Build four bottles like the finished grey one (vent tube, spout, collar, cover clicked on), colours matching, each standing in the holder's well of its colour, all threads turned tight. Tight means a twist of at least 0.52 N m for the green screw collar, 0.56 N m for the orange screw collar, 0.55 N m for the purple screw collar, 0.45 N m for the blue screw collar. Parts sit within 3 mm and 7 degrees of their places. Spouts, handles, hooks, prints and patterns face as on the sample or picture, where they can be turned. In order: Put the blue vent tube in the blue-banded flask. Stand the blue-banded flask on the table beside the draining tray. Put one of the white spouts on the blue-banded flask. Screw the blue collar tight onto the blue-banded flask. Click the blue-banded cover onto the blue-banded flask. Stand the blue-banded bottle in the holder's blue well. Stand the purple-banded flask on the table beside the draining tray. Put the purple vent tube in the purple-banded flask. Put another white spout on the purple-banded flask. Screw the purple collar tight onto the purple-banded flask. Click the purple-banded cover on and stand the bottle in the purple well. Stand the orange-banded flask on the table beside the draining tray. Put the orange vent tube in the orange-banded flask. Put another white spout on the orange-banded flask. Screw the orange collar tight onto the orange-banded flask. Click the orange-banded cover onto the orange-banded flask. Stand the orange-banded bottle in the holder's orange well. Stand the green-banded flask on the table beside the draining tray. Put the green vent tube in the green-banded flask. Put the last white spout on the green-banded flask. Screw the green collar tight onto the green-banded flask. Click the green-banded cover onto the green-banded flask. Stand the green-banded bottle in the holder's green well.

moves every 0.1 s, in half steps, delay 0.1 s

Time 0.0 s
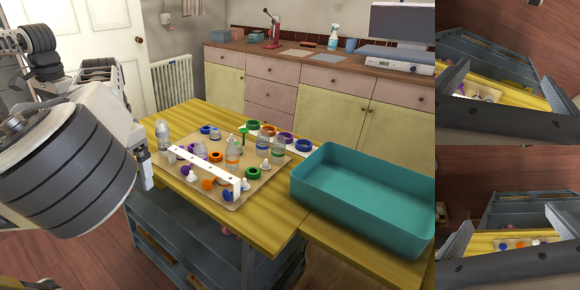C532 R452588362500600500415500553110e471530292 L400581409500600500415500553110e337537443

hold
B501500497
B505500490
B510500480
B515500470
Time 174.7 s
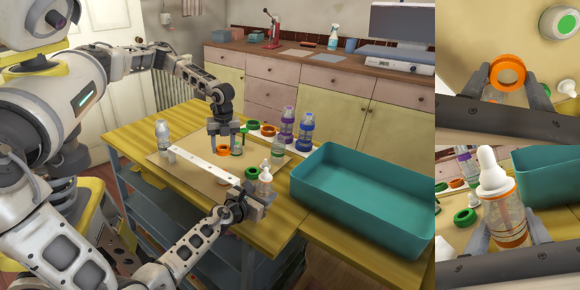C532 R537636406567519572573500432050e459613308 L505631451500600501599500514054e450556493

L548452419e570488457
L548454419e571488450
L549454416e565486449
L549456416499500498500
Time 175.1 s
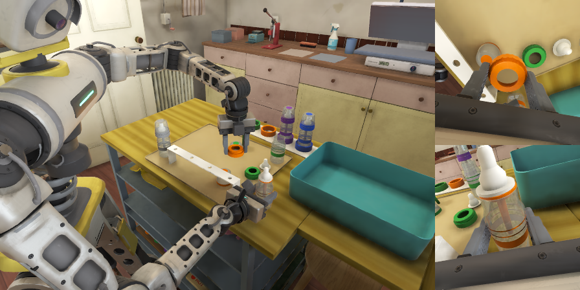C532 R537637406567519572573500432050e459613308 L515621434500600501599500514054e465555484

L549456416
L551462415
L551468415
L544484424
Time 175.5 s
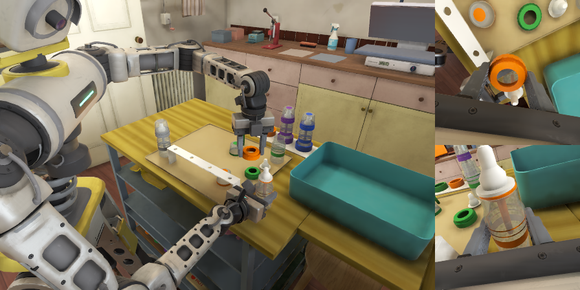C532 R537636406567519572573500432050e459613308 L526611416500600500599500514054e478552470

L536502438
L523532464
L508554486
L502552499
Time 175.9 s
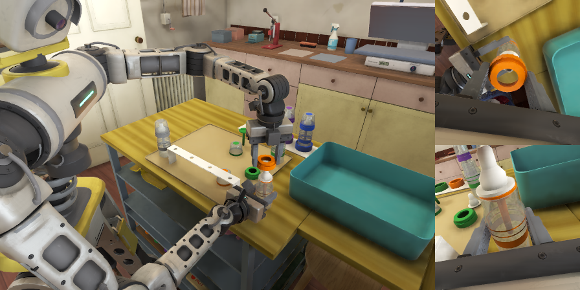C532 R537636406567519572573500432050e459613308 L533612402500600500599500514054e486553456

L501536502
L500518500
hold
L500500500
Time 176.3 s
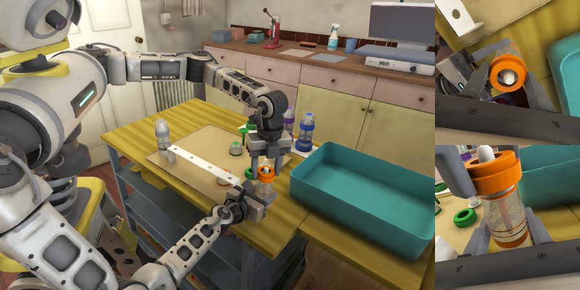C532 R537636406567519572573500432050e459613308 L534620402500600500599500514054e486557456

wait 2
L502502503
L505504504
L504510502
L500512500
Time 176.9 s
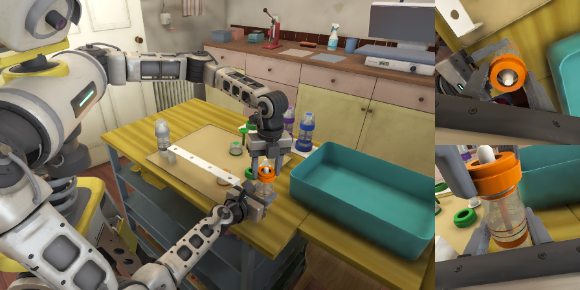C532 R537637406567519572573500432050e459613308 L534620403500600500599500514054e486557456

L499510498
L498506497
L499508498
L500512500
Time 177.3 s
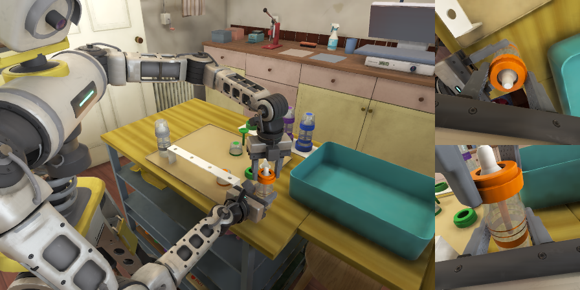C532 R537637406567519572573500432050e459613308 L534622403500600500599500514054e486558455

L500510500
L500504500
hold
hold
L501504502500526500500
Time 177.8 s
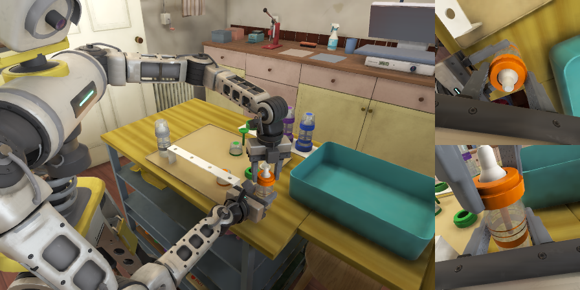C532 R537637406567519572573500432050e459613308 L534624402500600500599500514054e486558455

L501504502500554500500
L501504502500580500500
L501504502500596500500
L501504502500606500500
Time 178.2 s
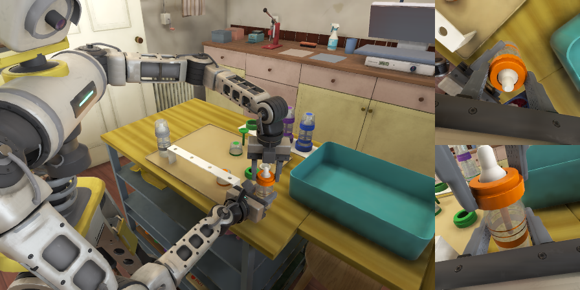C532 R537637406567519572573500432050e459613308 L534624402500600500598500480054e486558455

L501504502498608501500
L501504502498606501500
L500504500500606500500
L500504500500608500500
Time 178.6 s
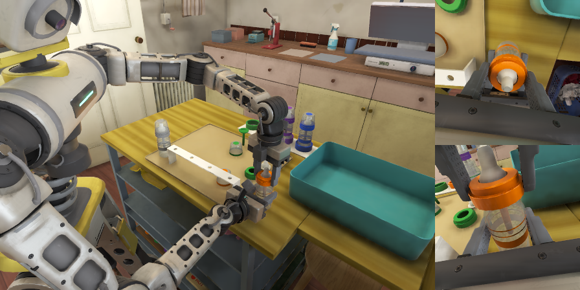C532 R537636406567519572573500432050e459613308 L534624402500600500556500417054e486558455

L501504502500608500500
L501504502498608501500
L499504503501608502500
L501504502501608502500
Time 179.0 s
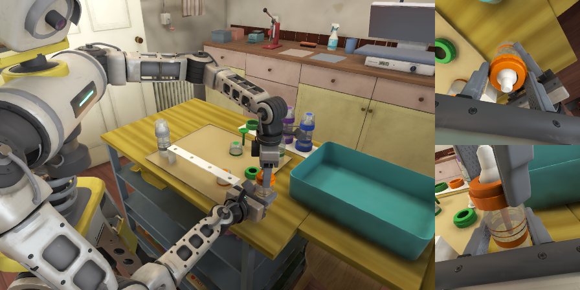C532 R537637406567519572573500432050e459613308 L534624402501600500481500402054e486557455

L501504502501606502500e500492500
L499504503500606500500
L499504503500608500500
L501504502501608502500
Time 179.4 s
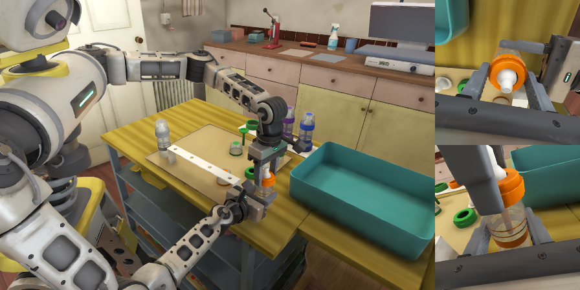C532 R537636406567519572573500432050e459613308 L534624402500600500424500435054e486556455

L501504502501608502500
L501504502501608502500
L499504503500606500500
L499504503500606500500
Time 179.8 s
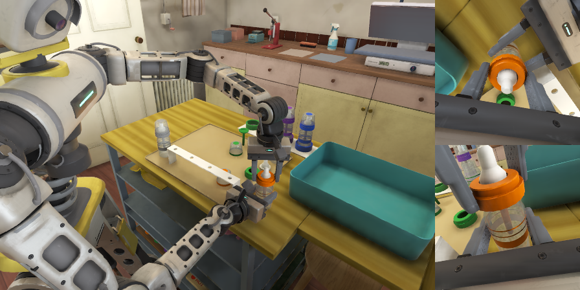C532 R537636406567519572573500432050e459613308 L534624402500600500400500508054e486555455

L501504502500608500500
L501504502503608501500
L501504502502608499500
L501504502500606500500
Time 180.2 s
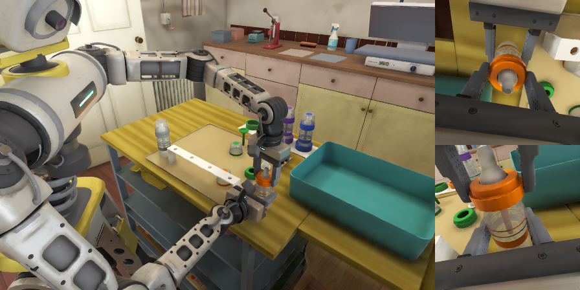C532 R537636406567519572573500432050e459613308 L534624402500600500443500582054e486555455

L501504502500606500500
L501504502502608499500
L501504502500606500500
L501504502500590500500
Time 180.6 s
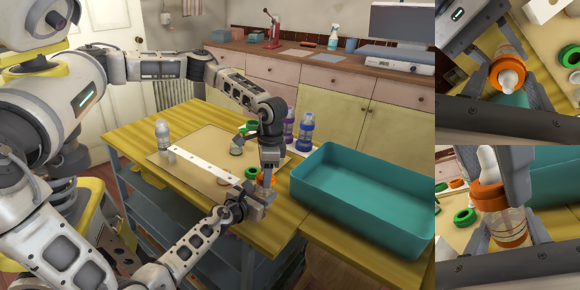C532 R537637406567519572573500432050e459613308 L534624402500600500517500599054e486555455

L501504502500570500500
L501504502500540500500
hold
hold
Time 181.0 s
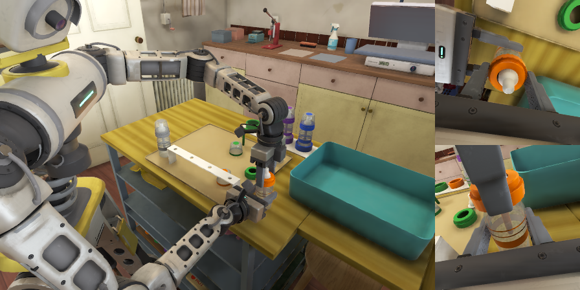C532 R537637406567519572573500432050e459613308 L534624402500600500562500578054e486555455

L500500500
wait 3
L501502502500498500510
L501504502500492500500
L501504502500470500500
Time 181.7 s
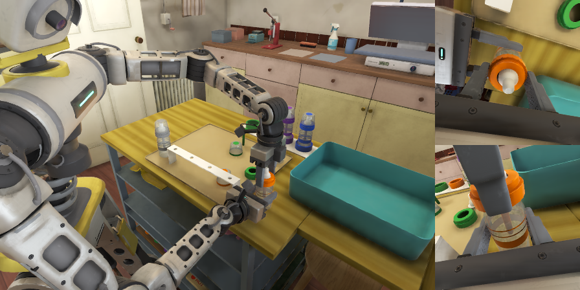C532 R537637406567519572573500432050e459613308 L534624402500600500563500578059e486555455

L500500500500444500500
L500500500500418500500
L500500500500400500500
L500500500500390500500
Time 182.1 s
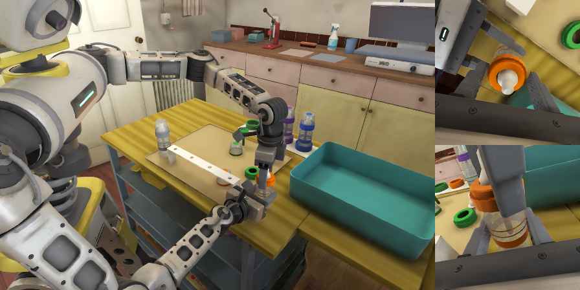C532 R537637406567519572573500432050e459613308 L534625403500600500529500596064e486555455

L500500500502388499500
L500502500502390499500
L500500500500390500500
L500500500500390500500
